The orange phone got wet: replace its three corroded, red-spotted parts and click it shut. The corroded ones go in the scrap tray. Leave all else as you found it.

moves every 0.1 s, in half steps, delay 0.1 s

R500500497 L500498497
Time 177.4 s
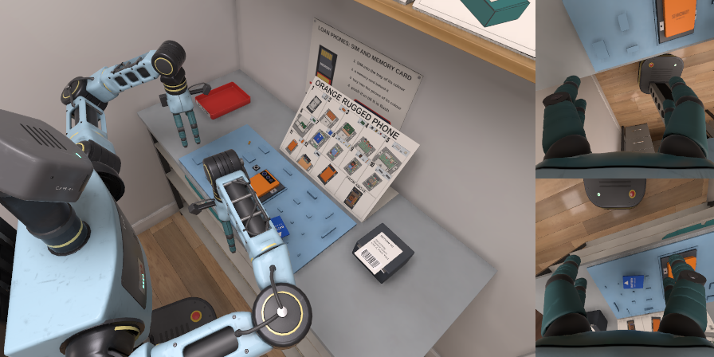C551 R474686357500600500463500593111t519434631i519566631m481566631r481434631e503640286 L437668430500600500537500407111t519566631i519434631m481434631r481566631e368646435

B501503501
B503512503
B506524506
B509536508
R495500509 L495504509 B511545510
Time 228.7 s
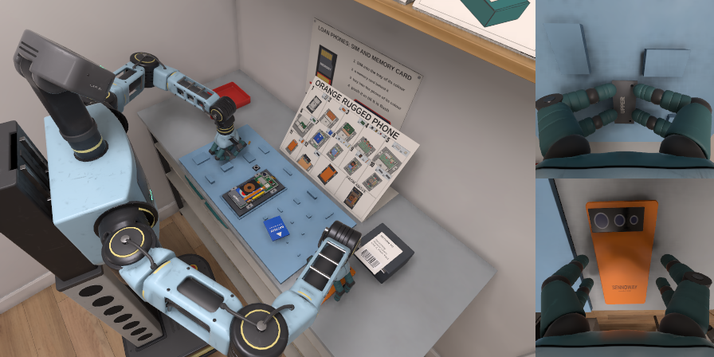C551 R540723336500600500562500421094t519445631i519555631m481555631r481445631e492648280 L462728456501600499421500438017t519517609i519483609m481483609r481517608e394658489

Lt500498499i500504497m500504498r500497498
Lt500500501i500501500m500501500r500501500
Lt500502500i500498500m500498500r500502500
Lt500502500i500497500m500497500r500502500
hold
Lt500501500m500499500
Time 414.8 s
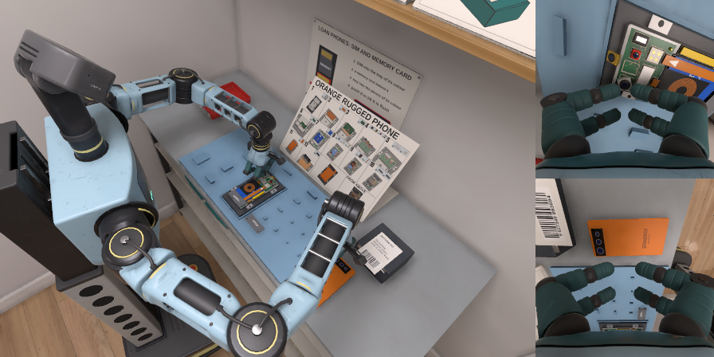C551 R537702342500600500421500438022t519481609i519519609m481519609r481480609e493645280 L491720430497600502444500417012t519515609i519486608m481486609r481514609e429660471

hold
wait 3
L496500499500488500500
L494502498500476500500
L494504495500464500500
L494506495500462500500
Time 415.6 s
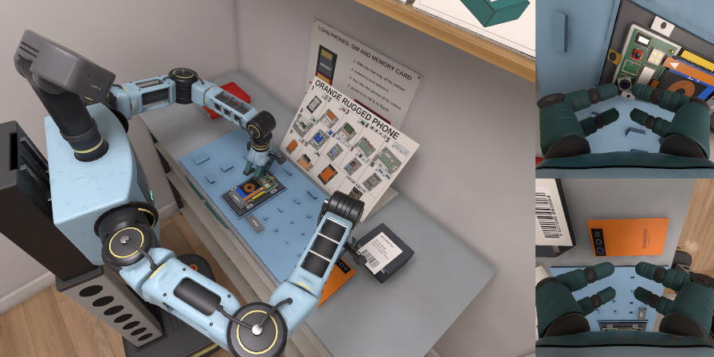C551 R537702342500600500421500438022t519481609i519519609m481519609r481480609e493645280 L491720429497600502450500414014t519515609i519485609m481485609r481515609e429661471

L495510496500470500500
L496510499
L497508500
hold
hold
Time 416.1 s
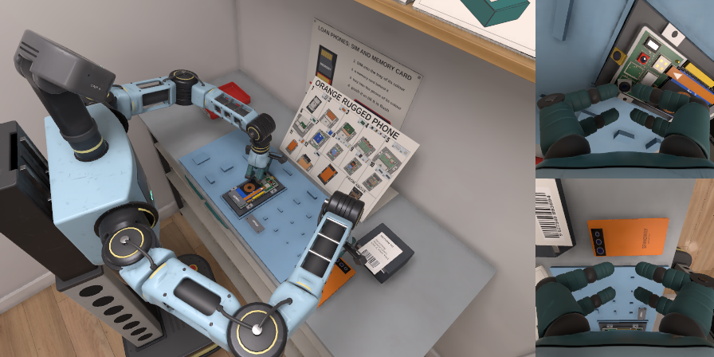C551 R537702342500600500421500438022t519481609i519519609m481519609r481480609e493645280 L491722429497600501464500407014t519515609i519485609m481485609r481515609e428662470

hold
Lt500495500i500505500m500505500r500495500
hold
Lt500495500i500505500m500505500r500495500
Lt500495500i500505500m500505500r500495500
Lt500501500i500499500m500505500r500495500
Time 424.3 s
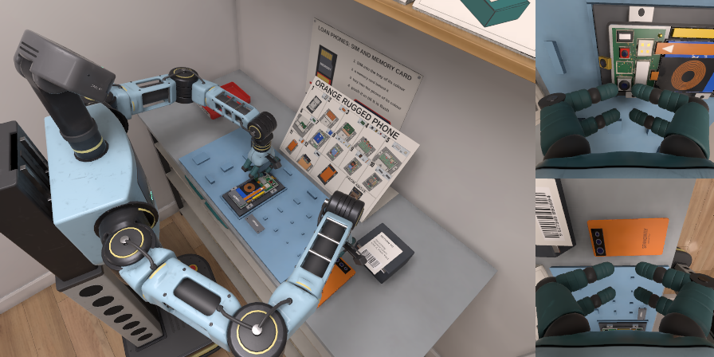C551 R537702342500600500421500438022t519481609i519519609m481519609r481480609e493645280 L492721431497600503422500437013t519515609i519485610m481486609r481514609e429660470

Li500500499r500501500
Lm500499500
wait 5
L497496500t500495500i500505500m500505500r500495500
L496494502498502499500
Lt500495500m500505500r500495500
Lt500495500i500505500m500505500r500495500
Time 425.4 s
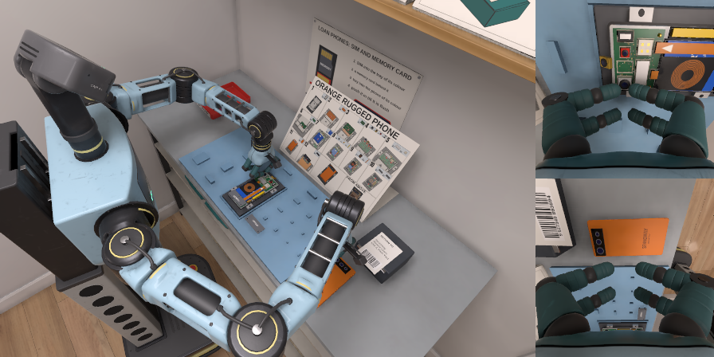C551 R537702342500600500421500438022t519481609i519519609m481519609r481480609e493645280 L492720431498600503422500438004t519510609i519489609m481490609r481510609e429660471

L499496502t500495500i500505500m500505500r500495500
Lt500495499i500505500m500505500r500495500
Lt500499500i500501500m500501500r500499500
Lt500498498i500503498m500503498r500497498
L497502500
L497510500
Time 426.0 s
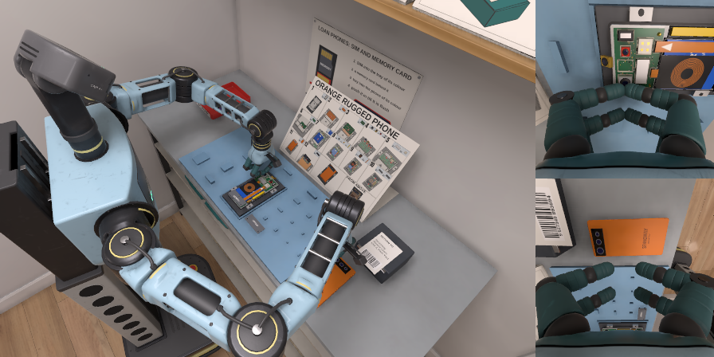C551 R537702342500600500421500438022t519481609i519519609m481519609r481480609e493645280 L492720431498600502422500438000t519506609i519493609m481494609r481506609e429659471

L498518499501500498500t500498499
L498522499
L498522499
L497518500i500503499m500504498r500496498
R500500500 Lt500496499i500506497m500506496r500494496
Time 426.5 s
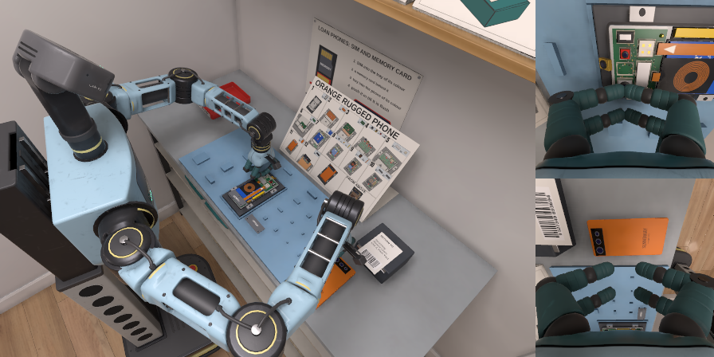C551 R537701342500600500421500438022t519481609i519519609m481519609r481480609e493645280 L492722430499600503422501438000t519505607i519493607m481494609r481506609e429660470

Lt500496499i500507497m500507495r500493495
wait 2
L497504500
L497496500
L497488500
L497482500
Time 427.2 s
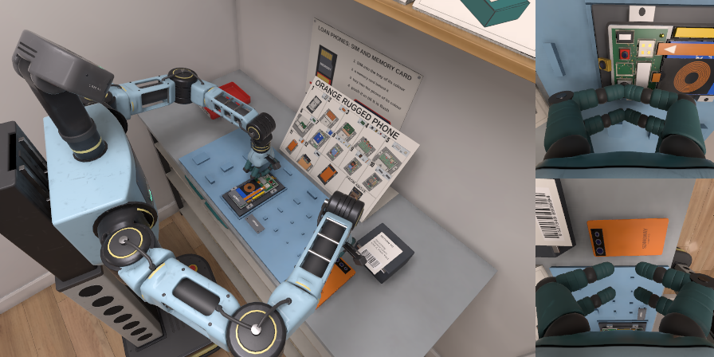C551 R537702342500600500421500438022t519481609i519519609m481519609r481480609e493645280 L492722430499600502422501438000t519504607i519494607m481494609r481506609e429660471

hold
Lt500496497
L497494500
hold
hold
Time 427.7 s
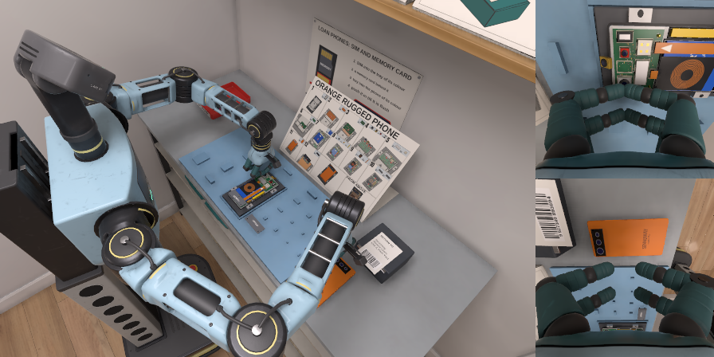C551 R537702342500600500421500438022t519481609i519519609m481519609r481480609e492645280 L492720430498600503422501438000t519505609i519494608m481494609r481506609e429659471

hold
Lt500497498i500505497m500505497r500495497
Lt500500499i500501499m500501499r500499499
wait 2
Lm500501498r500499498
hold
Li500501499
hold
L497496500
L497486500
L497474500
L497470500
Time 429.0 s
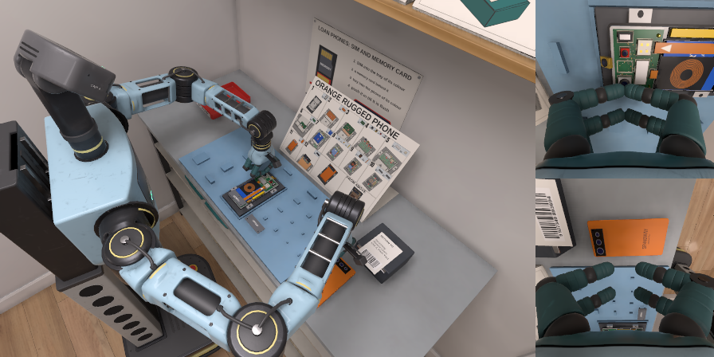C551 R537702342500600500421500438022t519481609i519519609m481519609r481480609e493645280 L492719430498600503422501438000t519506608i519493609m481493608r481507608e429659471

L496472502
L497480503
hold
hold
hold
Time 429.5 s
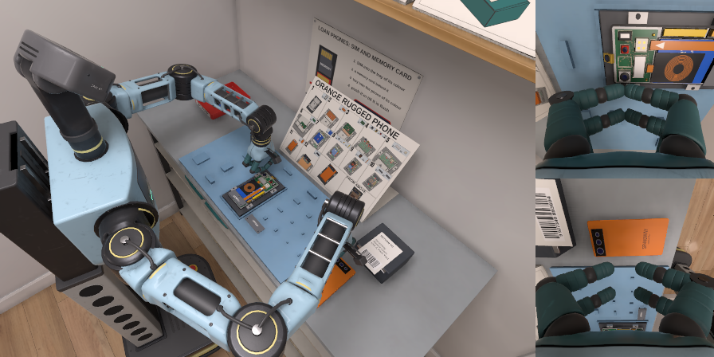C551 R537702342500600500421500438022t519481609i519519609m481519609r481480609e493645280 L492715431498600503422501438000t519506608i519493609m481493608r481507608e429657471

hold
B501496500
B503486500
B506472500
B509460499
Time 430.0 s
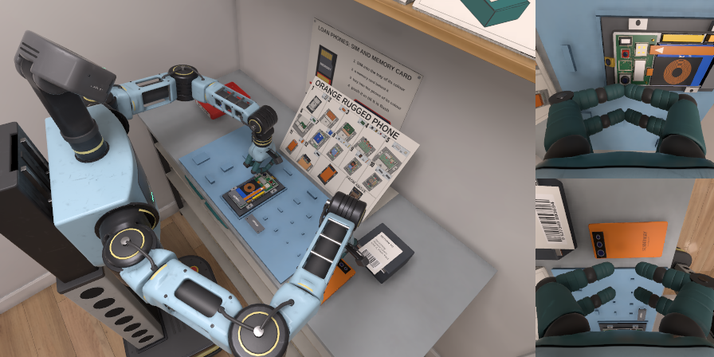C551 R540701339500600500421500438022t519481609i519519609m481519609r481480609e496645275 L495714427499600502422501438000t519506608i519493609m481493608r481507608e433657467

B510451499
B511446499
B511447499
B510454499
B508465499
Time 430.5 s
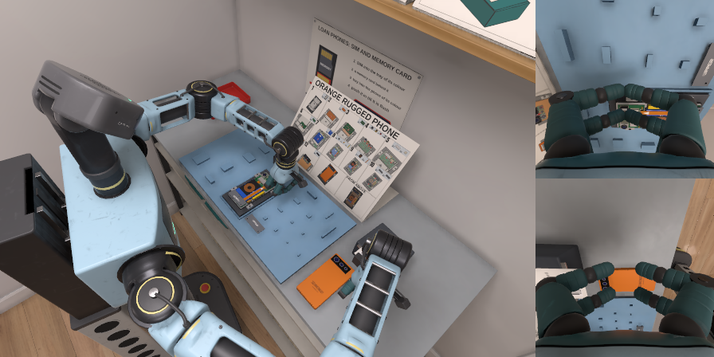C551 R558702315499600501421500439022t519481609i519519609m481519609r481480609e513645254 L513715403498600503421501438000t519506608i519493609m481493608r481507608e450657445

B505478500
hold
hold
hold
Lm500502500
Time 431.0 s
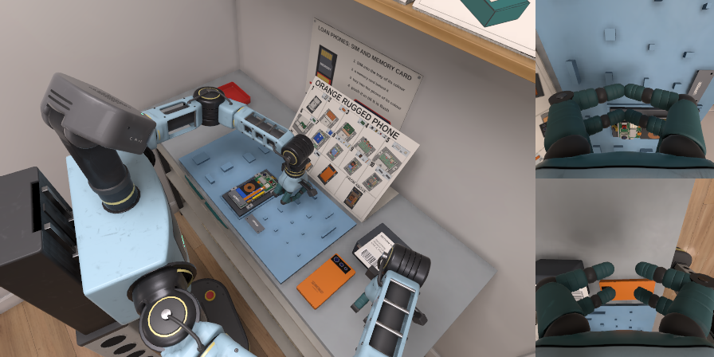C551 R561701312500600500421500439022t519481609i519519609m481519609r481480609e516645249 L516714400499600503422501438000t519506608i519493609m481493608r481507608e453657441

Lr500498500
hold
Lm500502499r500498499
hold
hold
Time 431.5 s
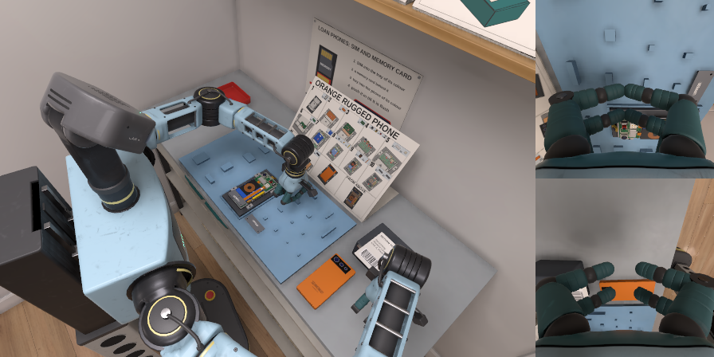C551 R561702311500600500421500439022t519481609i519519609m481519609r481480609e516645249 L516714400498600503422501438000t519506608i519493609m481493609r481507609e453657441

hold
hold
L492496509502484507500t500500499i500501499
L487492518501468514500t500503500i500498499m500499499r500501499
L479492530503448524500t500507501i500494500m500494500r500506500
L475494537502434531500t500509501i500492501m500492500r500508500
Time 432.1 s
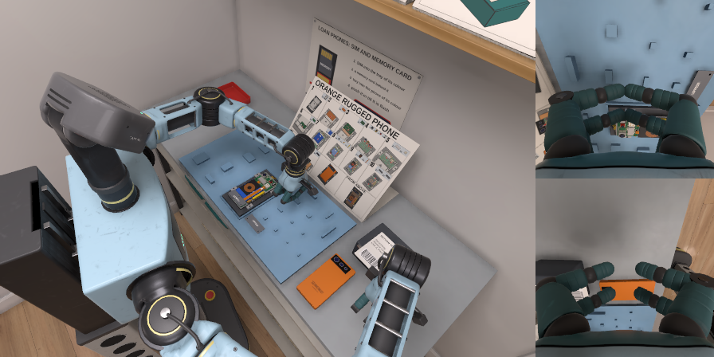C551 R561702311500600500421500439022t519481609i519519609m481519609r481480609e516645249 L516714401495600503426499433000t519507608i519493608m481493609r481507609e454657440

L473498543504424535500t500506501
L472500544504420538500t500503500
L470500546505420539500i500499500
L469500544505420539500e508494494
L470500546504420538500t500499500i500501500e505494497
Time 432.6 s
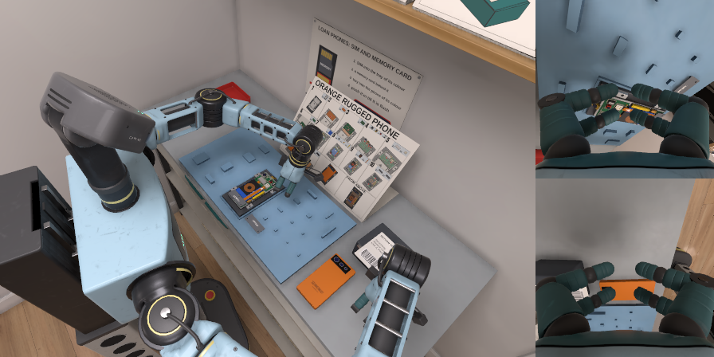C551 R561702311500600500421500439022t519481609i519519609m481519609r481480609e516645249 L510714409470595496473487405013t519515609i519485609m481486609r481515609e455657439

L470500546504418538500r500499500e502486501
L469500547504418538500e503488503
L468502549504420538500
L468508549505424537500
L467520546505428534500
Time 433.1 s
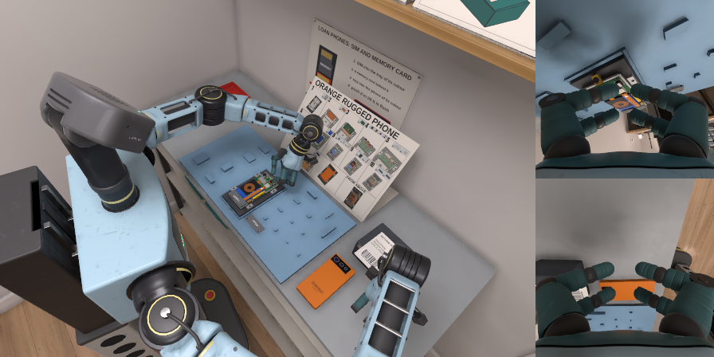C551 R561702311500600500421500439022t519481609i519519609m481519609r481480609e516645249 L504714418453585476530490405012t519514609i519486609m481485609r481514609e454656440

L474528536505442528500
L482530524503456521500
L489522512501472514500
hold
hold
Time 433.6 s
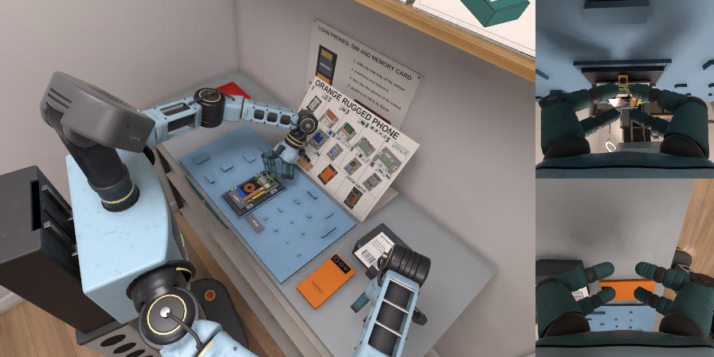C551 R561702311500600500421500439022t519481609i519519609m481519609r481480609e516645249 L501718424450578461561500421012t519514609i519486609m481485609r481514609e453659441

hold
hold
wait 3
L494504498501500498500
L491508495
L490510494501502498500
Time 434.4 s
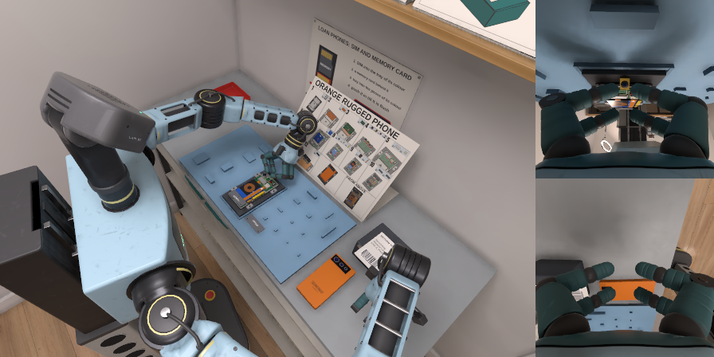C551 R561702311500600500421500439022t519481609i519519609m481519609r481480609e516645249 L500719423451578461562500422012t519514609i519486609m481485609r481514609e452660441

L490510494500502497500
L491508495
hold
hold
hold
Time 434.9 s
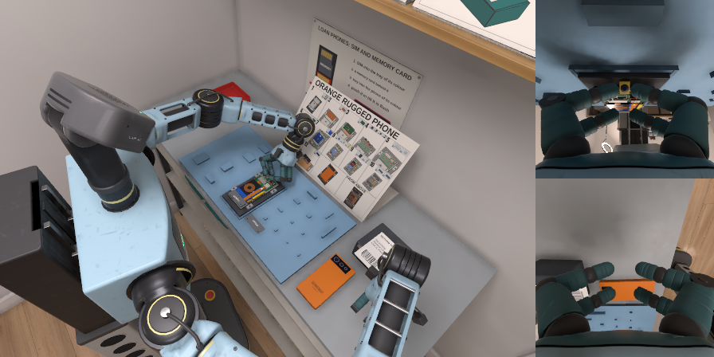C551 R561702311500600500421500439022t519481609i519519609m481519609r481480609e516645249 L499721422451578462561500421011t519514609i519486609m481485609r481514609e451660442

hold
Lt500495500i500505500m500505500r500495500
hold
Lt500495500i500505500m500505500
Lt500500499i500500499m500505500r500495500
Lt500501499i500499499m500505500r500495500
Lm500505500
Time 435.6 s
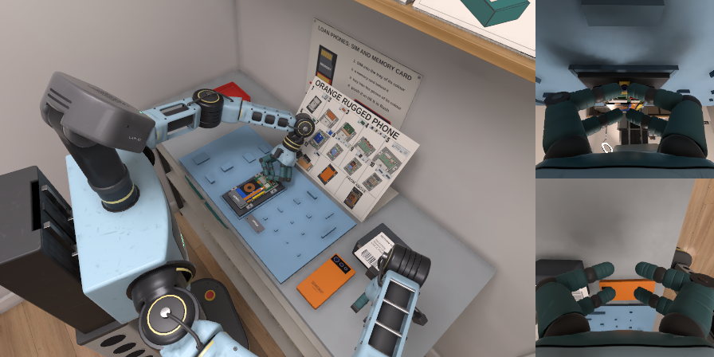C551 R561702311500600500421500439022t519481609i519519609m481519609r481480609e516645249 L499721422451578462562500421005t519510609i519489610m481491609r481508609e451660442

Lt500498499i500503499m500500499r500500499
Lt500496498i500505497m500502497r500498497
hold
Li500504498
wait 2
L497498500
hold
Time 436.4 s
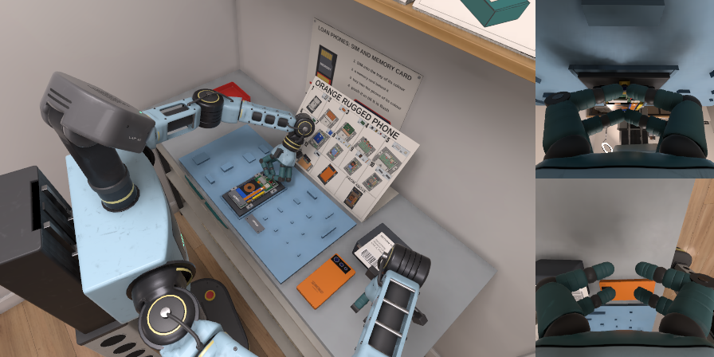C551 R561702311500600500421500439022t519481609i519519609m481519609r481480609e516645249 L499721422451578462562500421002t519509608i519490608m481493608r481506607e451660442

L499494502
L499492502
L500488500
L500484500
L499484502
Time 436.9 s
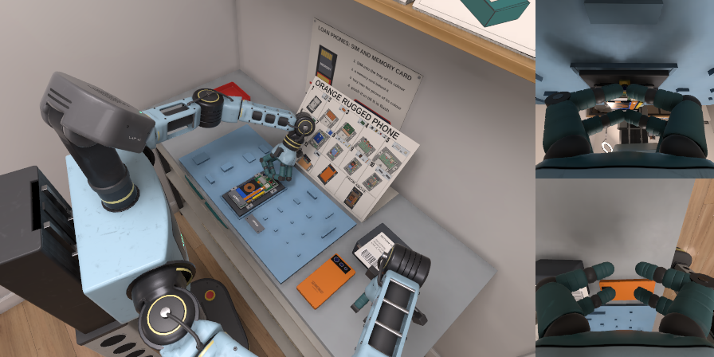C551 R561702311500600500421500439022t519481609i519519609m481519609r481480609e516645249 L499720423451578462562500421002t519509608i519490608m481493608r481506607e451660442

L497488500
L497494500
hold
hold
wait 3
L494496498508500491500
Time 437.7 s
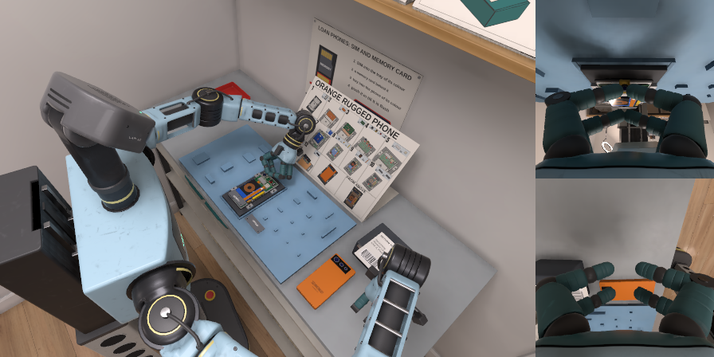C551 R561702311500600500421500439022t519481609i519519609m481519609r481480609e516645249 L500718423451578462562500421002t519509608i519490608m481493608r481506607e451659442

L491494495516500482500
L485494492521500473500i500504497m500503498r500497498
L484494491524498470500
L484498491525498469500
L484500491525498469500
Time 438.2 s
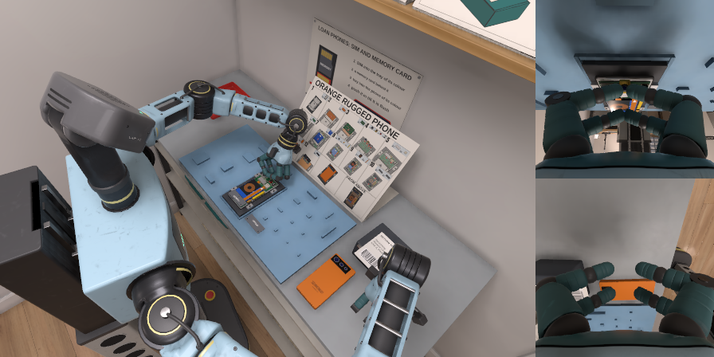C551 R561702311500600500421500439022t519481609i519519609m481519609r481480609e516645249 L498718422465589473562501421002t519509608i519490608m481493608r481506607e443656449

L485504492522500469500
L485506492522500469500
L485508492522500469500
L484508491524500470500
L484508491524500470500
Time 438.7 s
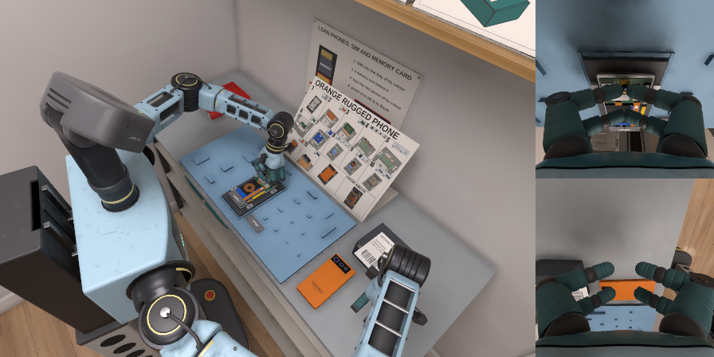C551 R561702311500600500421500439022t519481609i519519609m481519609r481480609e516645249 L496719421485598488562500422002t519509608i519491608m481493608r481506607e433654454

L484508491522500472500
L488504492517500478500
hold
hold
hold
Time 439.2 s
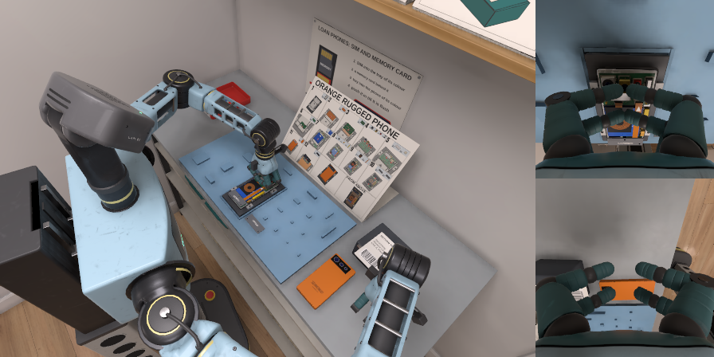C551 R561702311500600500421500439022t519481609i519519609m481519609r481480609e516645249 L494720420498600498562500422002t519509608i519491608m481493608r481506607e429654456

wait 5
L499502502
hold
L499504502
L499504502
L500504500
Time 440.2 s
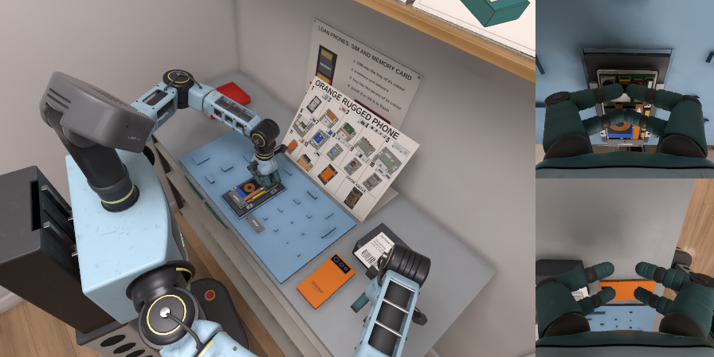C551 R561702311500600500421500439022t519481609i519519609m481519609r481480609e516645249 L495721420498600498562500421002t519509608i519491608m481493608r481506607e429654456

L498504499
hold
L497502500
L497502500
hold
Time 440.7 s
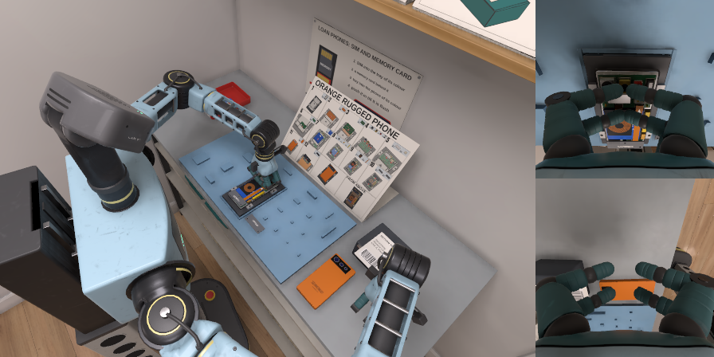C551 R561702311500600500421500439022t519481609i519519609m481519609r481480609e516645249 L495722420498600499562500421002t519509608i519491608m481493608r481506607e429654456

L500502500
hold
hold
hold
L497500500
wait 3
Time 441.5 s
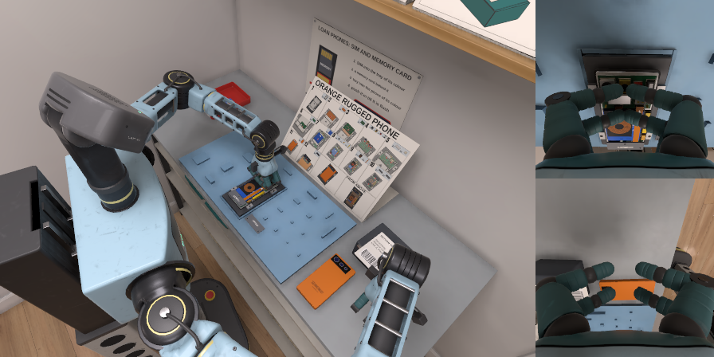C551 R561702311500600500421500439022t519481609i519519609m481519609r481480609e516645249 L495722420498600499562500422002t519509608i519491608m481493608r481506607e429654456

Lt500499499i500502499m500501499r500499499
Lt500499500i500499500m500499500r500499500
Lt500502500i500498500m500498500r500502500
Lt500505500i500496500m500496500r500504500
Li500496500
Lr500503500
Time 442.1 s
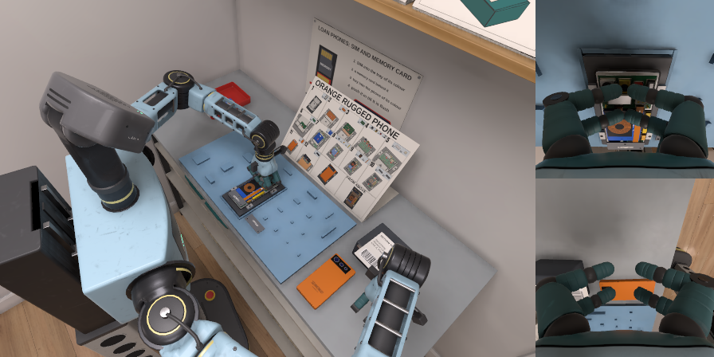C551 R561702311500600500421500439022t519481609i519519609m481519609r481480609e516645249 L495722420498600499562500422007t519512607i519488607m481490608r481509608e429654456

Li500497501
hold
Lt500501501i500498501
L500498500i500498501
L500496500
L500494500i500498501
L497492500t500501501
L497490500t500500501i500501500m500498500r500502500
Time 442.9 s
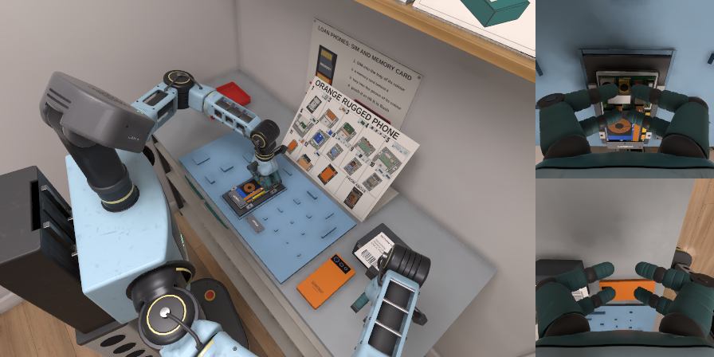C551 R561702311500600500421500439022t519481609i519519609m481519609r481480609e516645249 L495721420498600498562500421013t519514608i519485608m481489608r481510608e429654456

L497490500m500498501r500503501
L498490499i500501500m500498501
L498492499m500498501r500502501
Li500500501
hold
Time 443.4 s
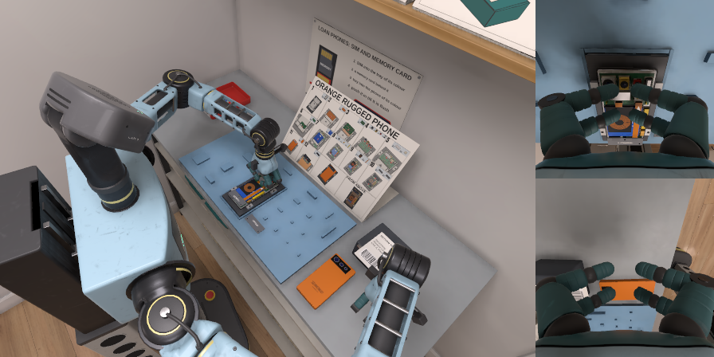C551 R561702311500600500421500439022t519481609i519519609m481519609r481480609e516645249 L495720420498600499562500422012t519514609i519486608m481487609r481513609e429653456

L497498500
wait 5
L497498500496500505500t500495500i500505500m500505500r500495500
L497498500492500509500
L497496500492500509500t500495500i500505500m500505500
Lt500495500i500505500m500505500r500495500
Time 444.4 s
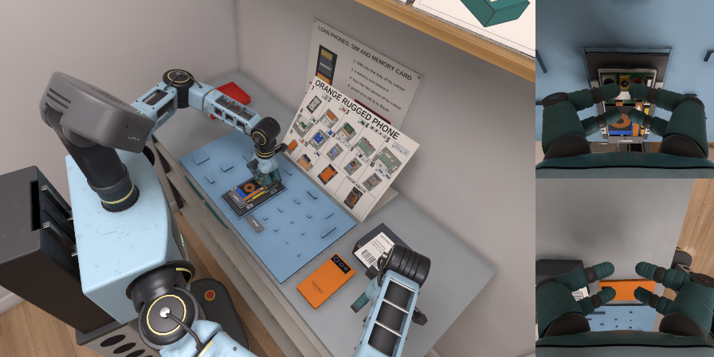C551 R561702311500600500421500439022t519481609i519519609m481519609r481480609e516645249 L494720420496600496562500422004t519510609i519489609m481490609r481510609e429653456

L497498500497500503500t500495500i500505500m500505500r500495500
Lt500499500i500501500m500501500r500499500
Lt500498498i500503498m500503498r500497498
Lt500498498i500503498m500503498r500497498
L498500499t500497498i500505497m500505497r500496497
L498508499i500503499m500503499r500498499
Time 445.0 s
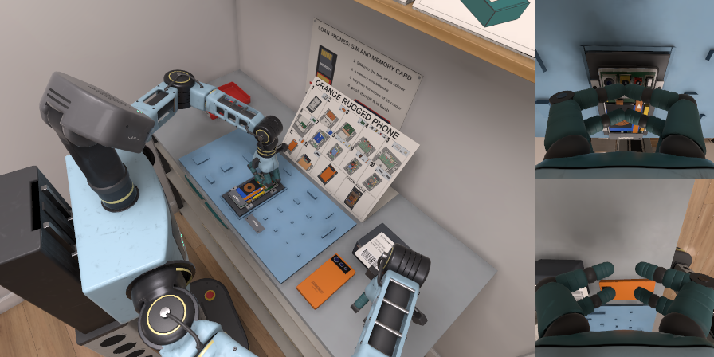C551 R561702311500600500421500439022t519481609i519519609m481519609r481480609e516645249 L494719420493600495562500421000t519506609i519493609m481493609r481506609e429654456

L498518499r500498499
L498522499
L500520500t500498499i500503498
L497518500i500503498m500503497r500496498
Lt500497498i500506497m500506495r500494496
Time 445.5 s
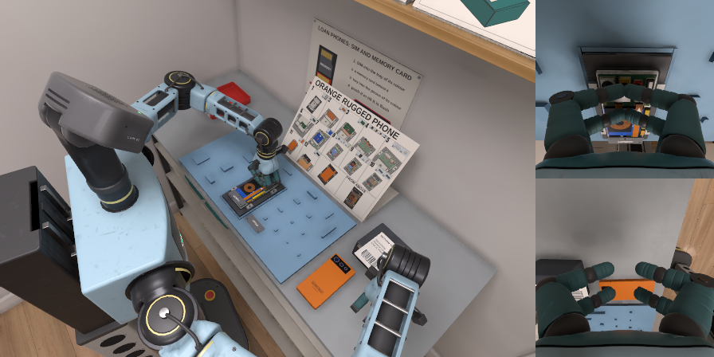C551 R561701311500600500421500439022t519481609i519519609m481519609r481480609e516645249 L494721420494600495562500422000t519505607i519493607m481494609r481506609e430654456

Lt500496498i500507497m500507495r500493495
hold
hold
L497502500
L497494500
L499486502
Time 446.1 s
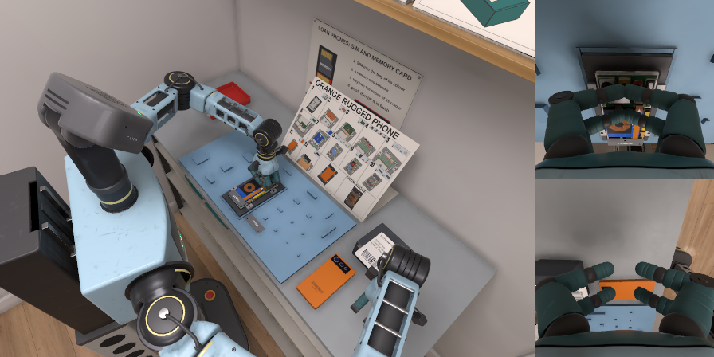C551 R561702311500600500421500439022t519481609i519519609m481519609r481480609e516645249 L494722420494600495562500421000t519505607i519494607m481494609r481506609e430655456

L499482502
L497482500499500502500i500507496
hold
hold
hold
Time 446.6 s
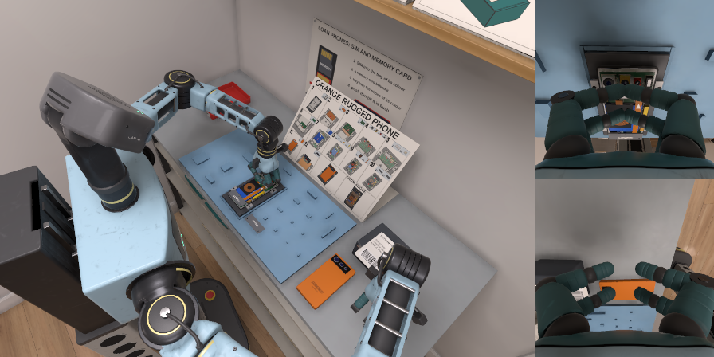C551 R561702311500600500421500439022t519481609i519519609m481519609r481480609e516645249 L494719420493600494562500421000t519505608i519494608m481494609r481506609e430654456

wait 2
Lt500497499i500505497m500505497r500495497
Lt500500499i500501499m500501499r500499499
Lt500500499
Lt500500499
Lm500501498r500499498
Li500501499
hold
L498496499500502500500m500501499r500499499
L498482493500514500500t500503500i500497499m500497500r500503500e506486500
L496466483500530497500t500511501i500490500m500490501r500510501
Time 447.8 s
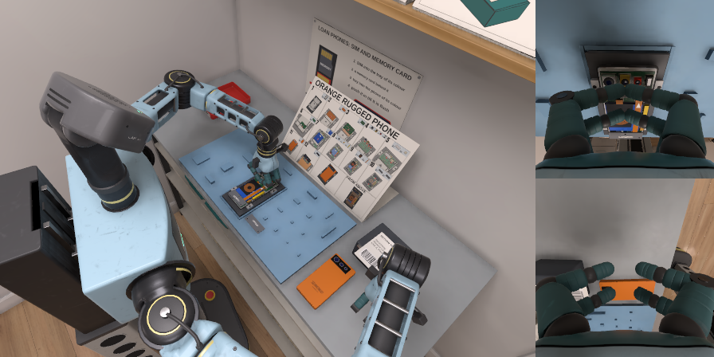C551 R561702311500600500421500439022t519481609i519519609m481519609r481480609e516645249 L494719420493600494561500420000t519507608i519493609m481493608r481507608e430653456

L493464462500546497500t500515501i500485501m500485501r500515501
L492472442500560497500i500487501
L490484427498572496500i500492500
L489492421500582494500m500497500r500503500
L488496420500588494500i500499500
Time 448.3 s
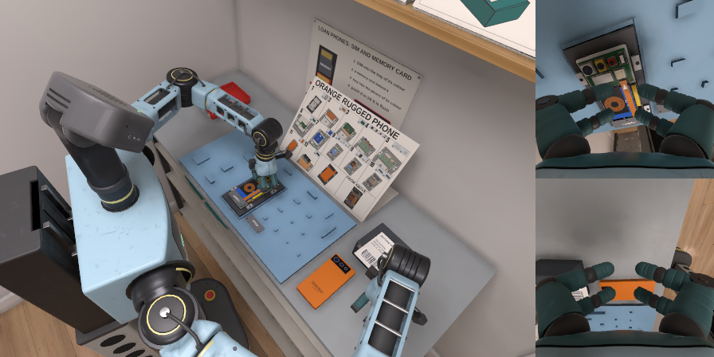C551 R561702311500600500421500439022t519481609i519519609m481519609r481480609e516645249 L493714409494600497525499403027t519522609i519478609m481478609r481521609e434651455

L486498419500590494500t500499500i500501500
L486498419498590496500i500501500m500501500
L486498419497590495500
L485500417497590495500
L486502419497588495500e545496473
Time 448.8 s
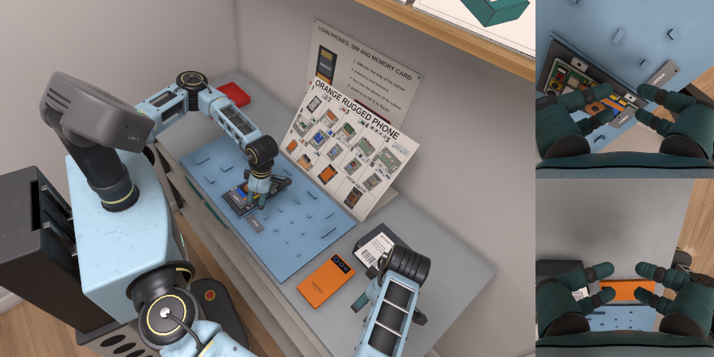C551 R561702311500600500421500439022t519481609i519519609m481519609r481480609e516645249 L491714394496600500464499407025t519521609i519479609m481479609r481522609e442652450

L487510421498582496500e546502469
L487522427498572496500e542506470
L489540445498558496500
L491556465498546496500
L495556482500530497500
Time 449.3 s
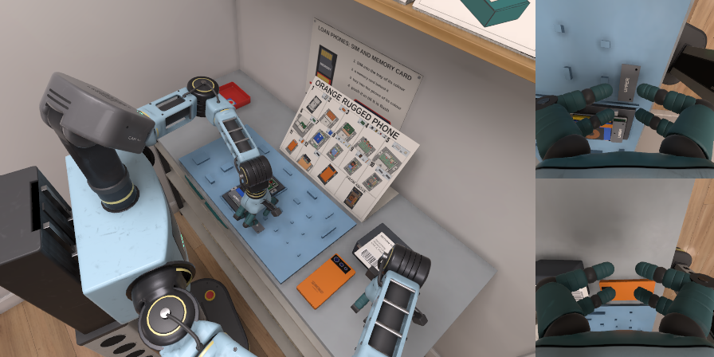C551 R561702311500600500421500439022t519481609i519519609m481519609r481480609e516645249 L489719381499600500426500433025t519521609i519479609m481479609r481522609e449653445

L495546493
L497530497
hold
L497506500498500499500
hold
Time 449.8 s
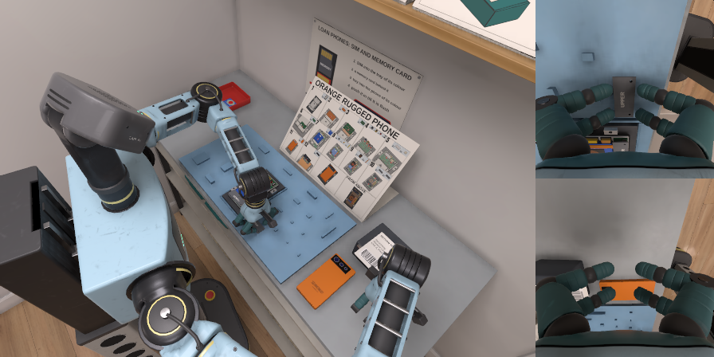C551 R561702311500600500421500439022t519481609i519519609m481519609r481480609e516645249 L489725380500600500421500439025t519521609i519479609m481479609r481522609e450656444

hold
hold
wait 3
L499508502
L500518503501498498500
L499518502
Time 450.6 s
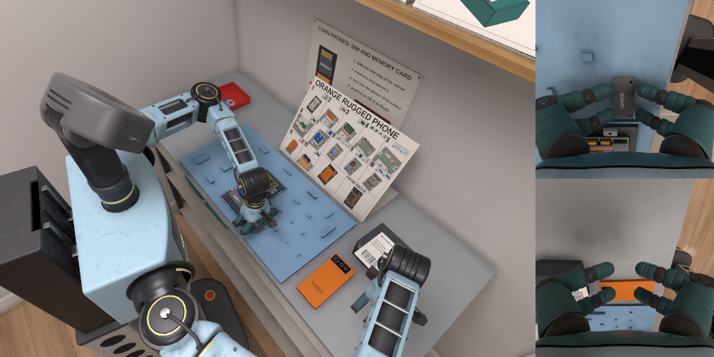C551 R561702311500600500421500439022t519481609i519519609m481519609r481480609e516645249 L489726380500600500421500438025t519521609i519479609m481479609r481522609e450657444

hold
hold
hold
hold
L499500502t500495500i500505500m500505500r500495500
hold
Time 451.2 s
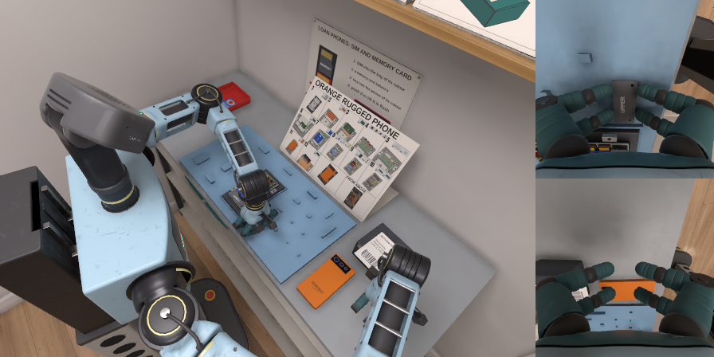C551 R561702311500600500421500439022t519481609i519519609m481519609r481480609e516645249 L489728380500600501422501438024t519520609i519480609m481480609r481521609e450657444

Lt500495500i500505500m500505500r500495500
Lt500499500i500501500m500501500r500499500
Lt500498498i500503498m500503498r500497498
Lt500496497i500506496m500506496r500495496
Lr500494496
Lt500495497i500507496m500507496r500493496
L497500500
L497498500
L497494500
L497490500
L499486502
